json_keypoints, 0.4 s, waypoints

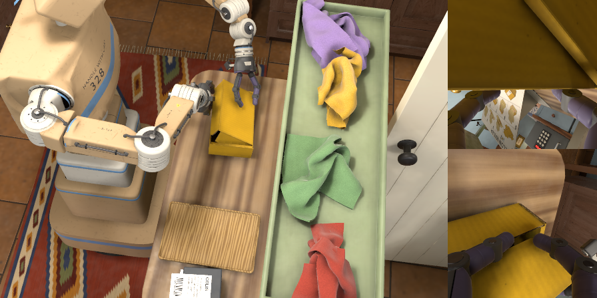R 416 62 101, 17 57 -80, -3 82 57, 20, tips 0 -17 145, 0 19 146. L 535 61 103, 19 -80 -57, 60 55 -58, 56, tips 0 41 146, 0 -32 147. Base. Camera 584 -960 1646, -6 48 -88, 99 14 1
{"right": {"points": [395.3, -6.7, 197.6, 416.9, 45.4, 89.8, 415.6, 78.2, 112.9], "thumb": [0.0, -17.3, 145.0], "index": [0.0, 19.4, 145.9]}, "left": {"points": [512.8, 157.3, 171.6, 557.7, 82.3, 81.1, 512.3, 40.3, 125.4], "thumb": [0.0, 40.6, 146.1], "index": [0.0, -32.0, 146.5]}, "base": [0.0, 0.0, 0.000]}

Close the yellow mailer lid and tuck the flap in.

{"right": {"points": [395.1, -6.4, 195.0, 418.2, 48.1, 89.2, 417.0, 76.3, 109.0], "thumb": [0.0, -17.5, 145.1], "index": [0.0, 14.9, 145.0]}, "left": {"points": [505.3, 159.5, 162.9, 557.8, 86.5, 71.6, 494.5, 40.8, 115.9], "thumb": [0.0, 45.6, 146.1], "index": [0.0, -41.1, 146.8]}}
